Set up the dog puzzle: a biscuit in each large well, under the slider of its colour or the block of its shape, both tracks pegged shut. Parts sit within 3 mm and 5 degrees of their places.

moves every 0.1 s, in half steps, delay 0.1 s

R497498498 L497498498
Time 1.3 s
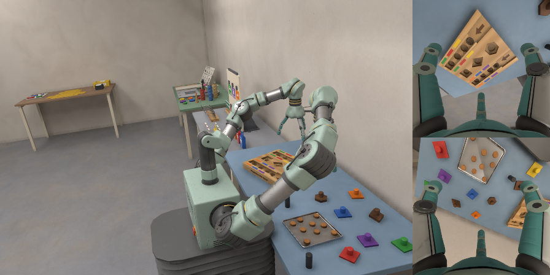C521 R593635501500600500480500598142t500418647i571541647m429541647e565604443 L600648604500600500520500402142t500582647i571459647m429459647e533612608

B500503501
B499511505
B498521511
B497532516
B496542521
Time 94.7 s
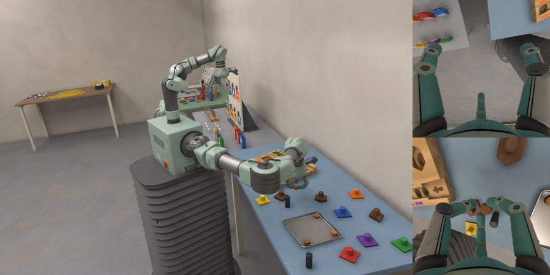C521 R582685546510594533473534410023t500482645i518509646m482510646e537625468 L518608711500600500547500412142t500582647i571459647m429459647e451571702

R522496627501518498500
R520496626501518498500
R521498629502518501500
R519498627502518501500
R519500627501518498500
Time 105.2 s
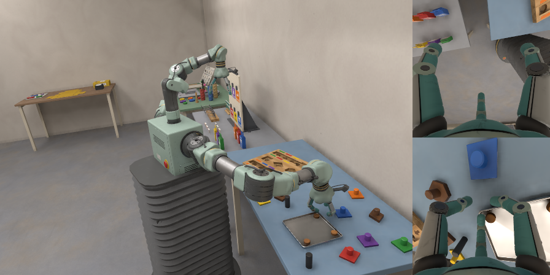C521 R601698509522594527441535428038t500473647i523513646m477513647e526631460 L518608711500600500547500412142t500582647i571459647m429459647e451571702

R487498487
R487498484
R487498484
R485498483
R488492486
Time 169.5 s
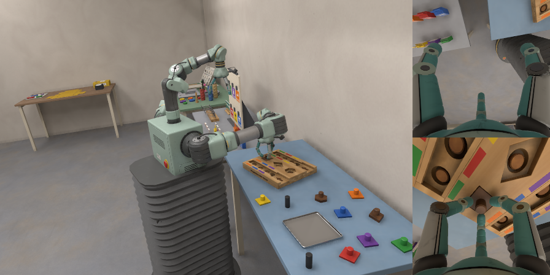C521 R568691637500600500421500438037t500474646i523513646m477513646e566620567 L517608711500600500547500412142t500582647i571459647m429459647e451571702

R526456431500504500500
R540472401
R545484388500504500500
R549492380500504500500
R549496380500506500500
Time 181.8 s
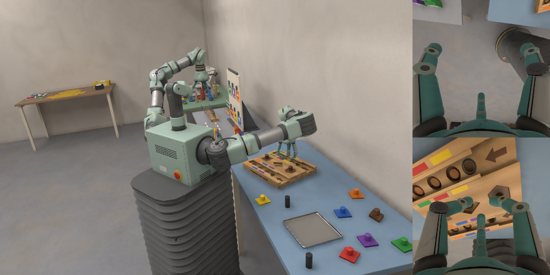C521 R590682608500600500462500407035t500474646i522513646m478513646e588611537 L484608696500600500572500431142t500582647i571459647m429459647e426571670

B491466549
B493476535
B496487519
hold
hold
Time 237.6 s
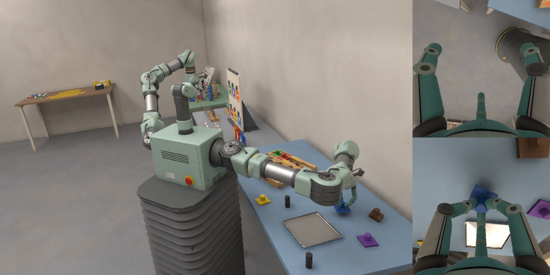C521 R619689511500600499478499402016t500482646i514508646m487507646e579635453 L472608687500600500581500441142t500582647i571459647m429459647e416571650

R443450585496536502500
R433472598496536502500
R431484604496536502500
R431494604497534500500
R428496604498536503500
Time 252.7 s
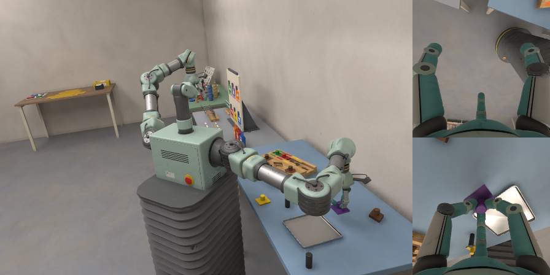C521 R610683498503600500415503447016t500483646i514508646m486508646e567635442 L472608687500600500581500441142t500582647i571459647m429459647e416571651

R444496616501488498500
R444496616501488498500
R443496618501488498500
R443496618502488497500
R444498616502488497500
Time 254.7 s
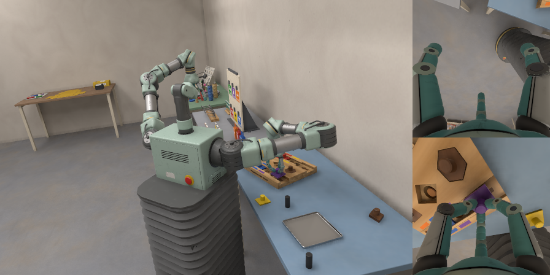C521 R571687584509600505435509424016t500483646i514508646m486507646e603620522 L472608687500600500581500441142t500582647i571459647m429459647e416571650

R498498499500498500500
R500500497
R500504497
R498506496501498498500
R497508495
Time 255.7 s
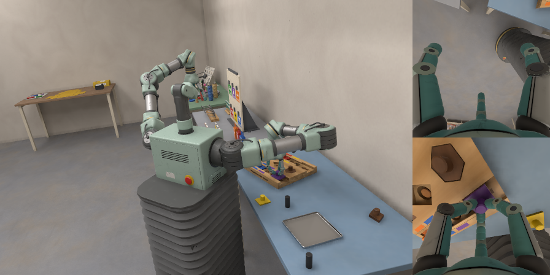C521 R571691583504600502436504423016t500483646i514508646m486507646e603622521 L472608687500600500581500441142t500582647i571459647m429459647e416571650

R503510500497500508500
R500508500498500506500
hold
R499500502
R496498505
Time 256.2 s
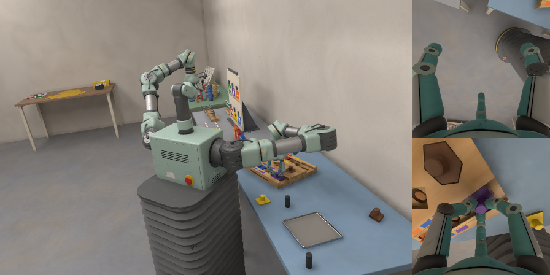C521 R572692583500600500436500423016t500483646i514508646m486507646e603623521 L472608687500600500581500441142t500582647i571459647m429459647e416571650

R494498508
R491496511
R493498509i487491492m515492492
hold
hold
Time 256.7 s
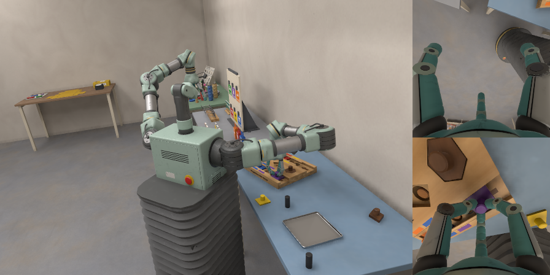C521 R570693586500600500436500423016t500483646i514508646m486508646e603624524 L472608688500600500581500441142t500582647i571459647m429459647e416571650

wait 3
R500498497
hold
hold
R494498511
R487498523
R479498537
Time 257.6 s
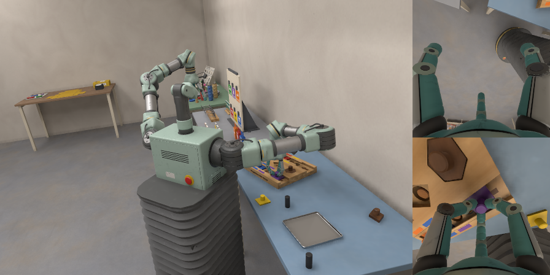C521 R570693587500600500436500423016t500483646i514508646m486508646e603624526 L472608687500600500581500441142t500582647i571459647m429459647e416571650

R474498546
R472498552
R472496552
R470496550
R473498547
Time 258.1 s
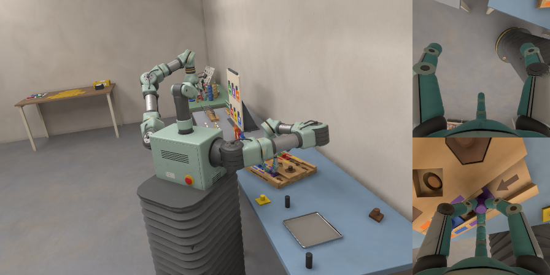C521 R565693596500600500436500423016t500483646i514508646m486508646e601624537 L472608688500600500581500441142t500582647i571459647m429459647e416571650

R479498537
R487498523
hold
hold
hold
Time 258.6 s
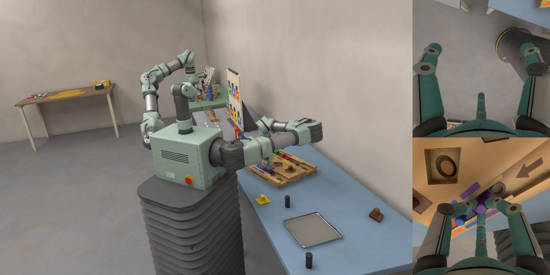C521 R561693604500600500436500423016t500483646i514508646m486508646e599624545 L472608688500600500581500441142t500582647i571459647m429459647e416571650

Rt500509496i489493494m511493494
Rt500503499i496498498m504498498
Rt500499500i501500500m499500500
Rt500498500i502501500m498501500
Rt500497500i503501500m497501500
Rt500496500i503502500m497502500
Rt500493500i506504500m494504500
Rt500495500
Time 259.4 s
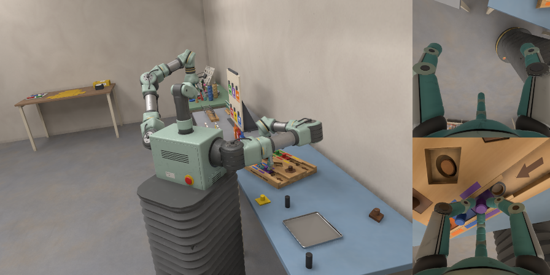C521 R561693604500600500436500423025t500479646i518510646m483510647e599624545 L472608688500600500581500441142t500582647i571459647m429459647e416571650

hold
hold
Rm499501500
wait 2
R498476499t500495500i504502500m496502500
R502456494
R520448472500504500500
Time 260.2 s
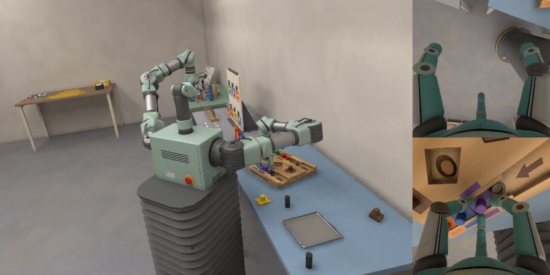C521 R561692604500600500436500423037t500474646i523513646m477513647e599624545 L472608688500600500581500441142t500582647i571459647m429459647e416571650

R543458445500506500500
R565472421500508500500i501501500
R575484409500508500500
R580492402500510500500
R580496402500510500500e506496383
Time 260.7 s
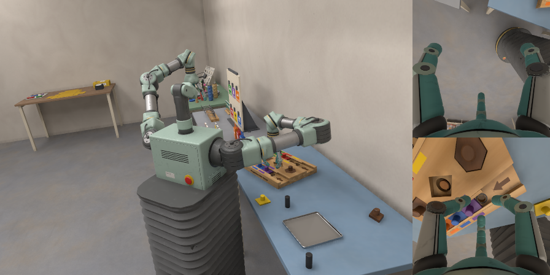C521 R573684590500600500433500426045t500470646i527515647m474515647e603619523 L472608687500600500581500441142t500582647i571459647m429459647e416571650

R580498402500510500500
R578498404500508500500
R578498404498508499500
R578498404498508499500
R578496404498510499500
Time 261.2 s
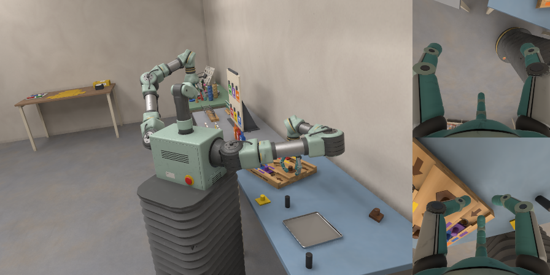C521 R590684570500600500428500431045t500470646i527515647m474515647e602620500 L472608687500600500581500441142t500582647i571459647m429459647e416571650

R578498404498510499500
R578498404498510499500
R577498405500508500500
R578496404500508500500
R578496404500508500500
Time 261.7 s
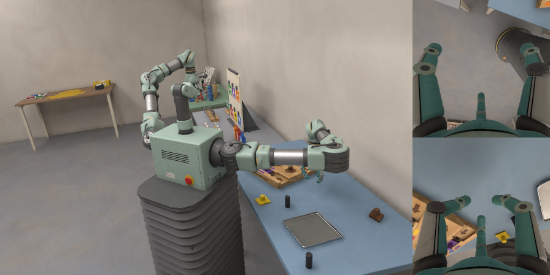C521 R608684548500600500423500436045t500470646i527515647m474515647e596624479 L472608687500600500581500441142t500582647i571459647m429459647e416571650

R578496404500510497500
R577496405498510499500
R577496405498510499500
R577498405498508499500
R578498404500508497500
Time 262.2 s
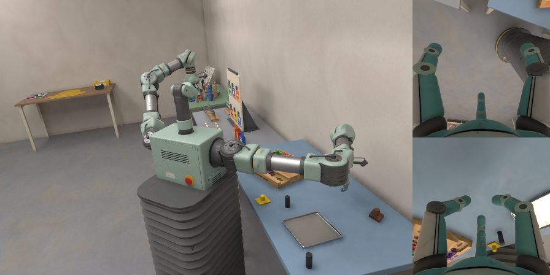C521 R627684527499600500418499442045t500470646i527515647m474515647e590628467 L472608687500600500581500441142t500582647i571459647m429459647e416571650

R577500405498508499500
R577504405498510499500
R575510409498510499500
R559524425500510497500
R542532447500508497500
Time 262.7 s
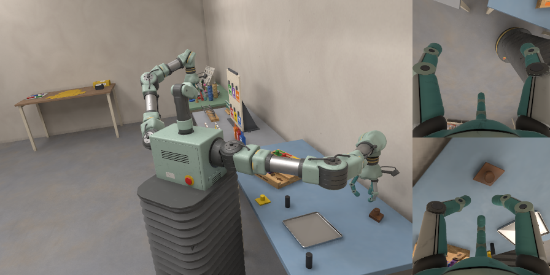C521 R645685505499600500414499448045t500470646i527515647m474515647e588629464 L472608687500600500581500441142t500582647i571459647m429459647e416571650

R522526472
hold
hold
hold
R496496499
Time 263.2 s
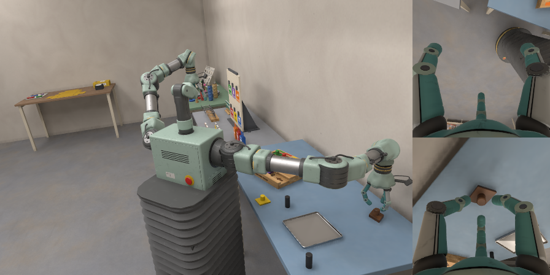C521 R651690498500600500413500451045t500470646i527515647m474515647e588629465 L472608687500600500581500441142t500582647i571459647m429459647e416571650

hold
R496496499
R494494501
hold
hold
hold
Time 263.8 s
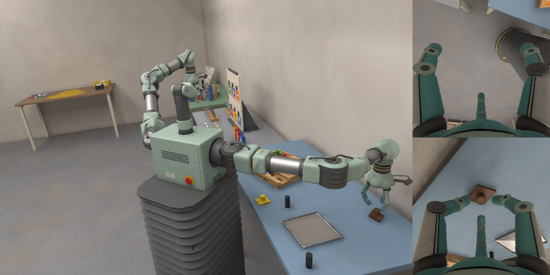C521 R651690498500600500413500451045t500470646i527515647m474515647e588629465 L472608687500600500581500441142t500582647i571459647m429459647e416571650

R497520500t500503500i496498500m504498500
R497540500t500504500
R497544500t500504500i496498500m504498500
R497528500t500504500i496497500m504497500
R497512500t500504500i496497500m504497500
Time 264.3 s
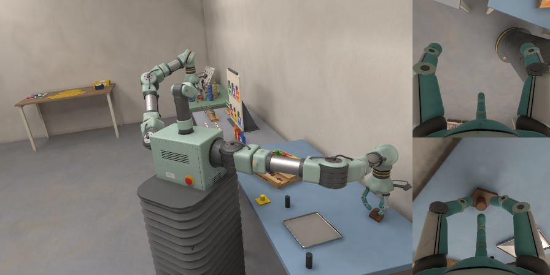C521 R651697498500600500413500451035t500474646i522513647m478513647e589630465 L473608687500600500581500441142t500582647i571459647m429459647e416571650

Rt500504500i496497500m504497500
Rt500504500i496498500m505498500
Rt500504500i496498500m505498500
Rt500504500i496498500m505498500
Rt500504500i496498500m505497500
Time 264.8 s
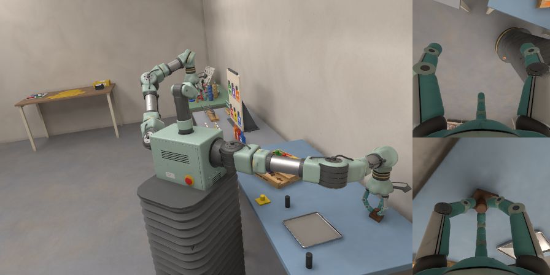C521 R651698498500600500413500451021t500481646i517509647m485509647e589630465 L472608687500600500581500441142t500582647i571459647m429459647e416571650

Rt500504500i495498500m505497500
Rt500501500i497499499m503498499
Rt500505497i492495495m508495495
Rt500510495i486492492m514492491
Rt500512494i485491491m515492490
R497492500t500511495i486492492m514492492
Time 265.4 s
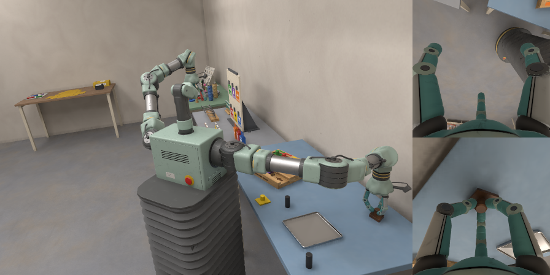C521 R651698498500600500413500451017t500482646i515508646m487507646e589630465 L472608687500600500581500441142t500582647i571459647m429459647e416571650

R497478500
R496458502
R488430509500494503500m514493492
R480410522502488504500
R466410550502484504500
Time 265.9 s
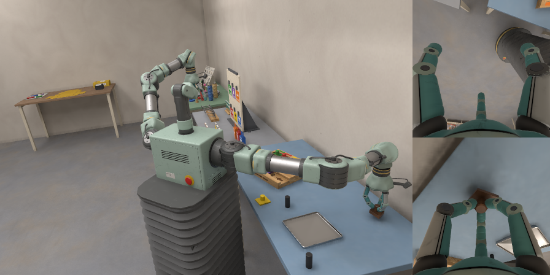C521 R650689499500600500414500449016t500483646i515508646m487507646e588629465 L472608687500600500581500441142t500582647i571459647m429459647e416571650

R454426578500482503500
R442452599499482504500
R434472609499482504500
R432488612501482506500
R429494612501482506500
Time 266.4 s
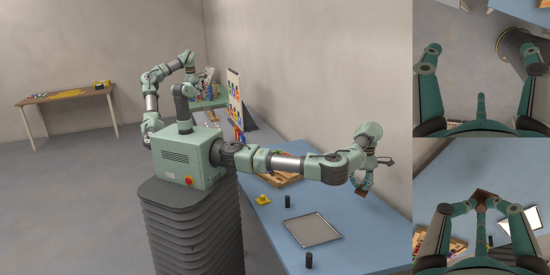C521 R640677516497600500421498439016t500483646i515508646m487507646e590627468 L472608687500600500581500441142t500582647i571459647m429459647e416571650

R430496611501482506500
R429496612502482504500e528488561
R429498612502482504500e528484565
R431496614502482504500
R430496611499482504500
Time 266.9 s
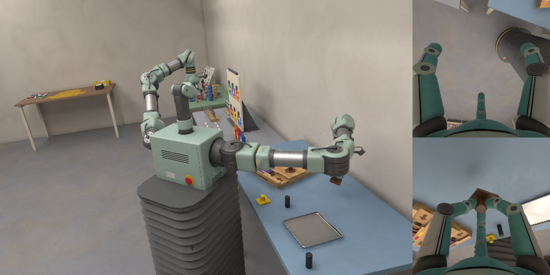C521 R623677544493600500431495427016t500483646i515508646m487507646e597624483 L472608687500600500581500441142t500582647i571459647m429459647e416571650

R430496611499482504500
R429498612499482504500
R431496614501482506500
R431496614501482506500
R432496612502482504500
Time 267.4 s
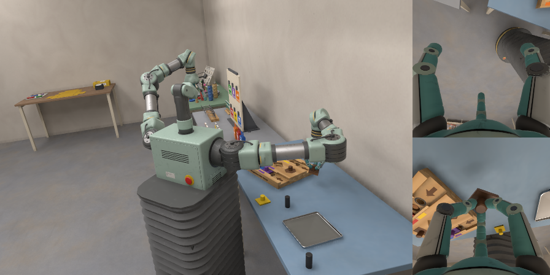C521 R609677568490600498442492419016t500483646i515508646m487507646e602623500 L472608687500600500581500441142t500582647i571459647m429459647e416571650

R430496611500482503500
R430498611499482504500
R429498612499482504500
R432500612500482503500
R432508612500482503500
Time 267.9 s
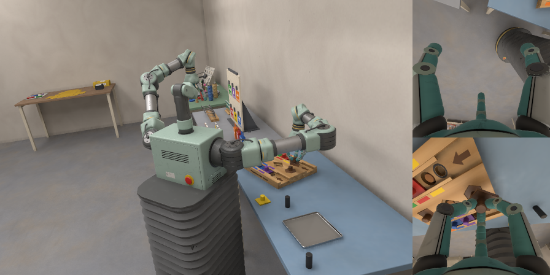C521 R594677594487599495454490412016t500483646i515508646m487507646e603622526 L472608687500600500581500441142t500582647i571459647m429459647e416571650

R435520604499482504500i487491493m513493493
R448536582499482504500
R465546554500484503500
R482536526500490503500
hold
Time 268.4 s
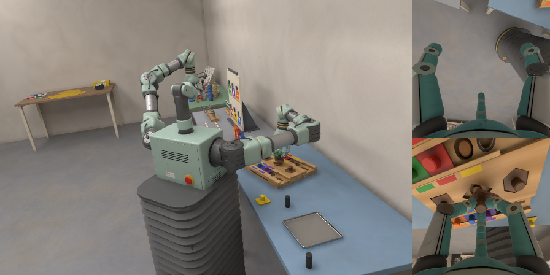C521 R580684616485599492468488406016t500482646i515508646m487507646e597626550 L472608688500600500581500441142t500582647i571459647m429459647e416571650

hold
hold
hold
hold
hold
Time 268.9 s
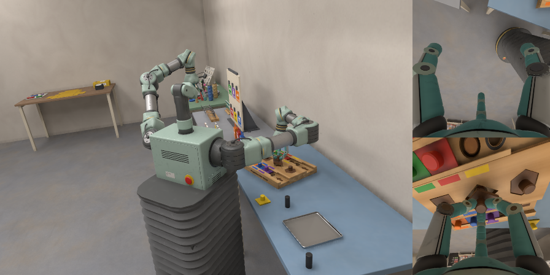C521 R580685616485598492469487406016t500482646i515508646m487507646e597626551 L472608687500600500581500441142t500582647i571459647m429459647e416571650

R501498498
R502498497
R502498497
hold
hold
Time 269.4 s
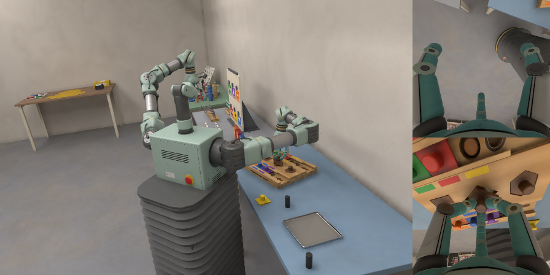C521 R581686616485598492469488406016t500482646i515508646m487507646e597626551 L472608687500600500581500441142t500582647i571459647m429459647e416571650

hold
R498498499
R497502498
R497506498
R497508498501498498500
R501506498
R504506501
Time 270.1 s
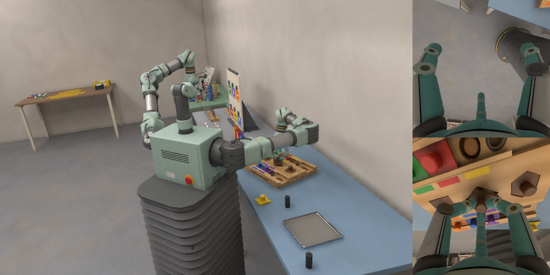C521 R580687616485599492470488405016t500482646i515508646m487507646e597627551 L472608688500600500581500441142t500582647i571459647m429459647e416571650

R503506500502500497500
R497508498505500491500
R494508495507500485500
R492510494509500482500
R492510494510502485500
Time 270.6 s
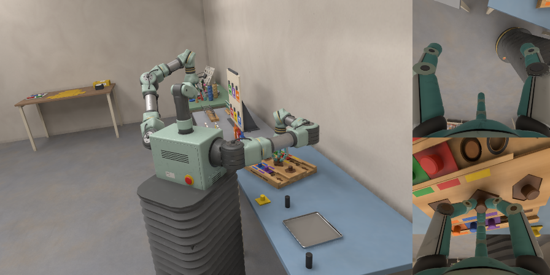C521 R580689616491600495469493405016t500483646i515508646m487507646e597628550 L472608687500600500581500441142t500582647i571459647m429459647e416571650

R494510495507500488500
R495510496505500491500
R495506496503500492500
hold
hold
